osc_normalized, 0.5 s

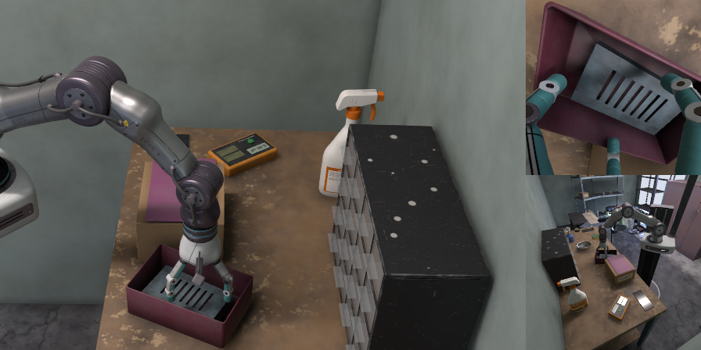R 253 -402 74, 1 -1 -100, -25 97 -1, 102, tips 0 -57 124, 50 29 124, -50 29 123. Camera -407 -1090 1056, 61 51 -61, 68 -73 6

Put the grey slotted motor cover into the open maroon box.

[-0.006, 0.005, 0.429, 0.000, 0.000, 0.000, -0.72, 0.000, 0.000, 0.000, 0.000, 0.000, 0.000, -0.008, -0.001, 0.002]
